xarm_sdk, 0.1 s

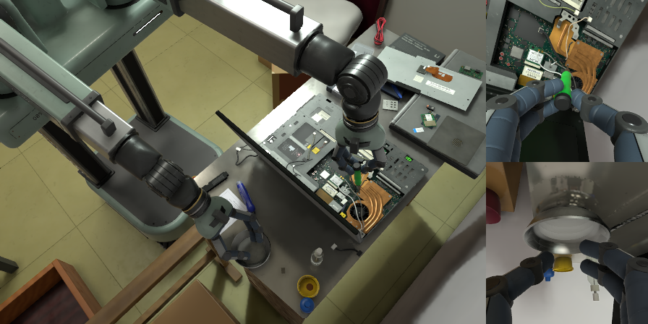R 681 -124 45, 70 10 -71, -15 99 -1, 26, tips 0 -22 146, 12 21 146, -12 21 147. L 785 131 139, 19 -1 -98, 96 23 18, 6, tips 0 11 145, 12 -12 146, -12 -13 147. Camera 864 -259 828, -36 32 -87, 78 62 -10
right.set_servo_cartesian([681.1, -123.7, 45.0, -179.4, 45.1, -171.1])
right.set_gripper_position(177)
right.move_thumb(0.0, -22.2, 145.5)
right.move_index(11.5, 20.9, 146.5)
right.move_middle(-11.5, 21.5, 146.8)
left.set_servo_cartesian([785.1, 130.7, 138.8, 169.5, 2.9, 103.0])
left.set_gripper_position(43)
left.move_thumb(0.0, 11.1, 145.2)
left.move_index(11.5, -11.5, 146.1)
left.move_middle(-11.5, -13.3, 146.5)

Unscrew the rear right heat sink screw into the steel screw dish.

right.set_servo_cartesian([681.2, -123.7, 44.8, -179.4, 45.1, -171.1])
right.set_gripper_position(175)
right.move_thumb(0.0, -22.0, 145.5)
right.move_index(11.5, 21.1, 146.3)
right.move_middle(-11.5, 21.2, 146.7)
left.set_servo_cartesian([786.4, 130.4, 136.5, 170.0, 4.6, 112.6])
left.set_gripper_position(0)
left.move_thumb(0.0, -3.3, 138.4)
left.move_index(11.5, 1.5, 140.9)
left.move_middle(-11.5, -0.4, 141.8)
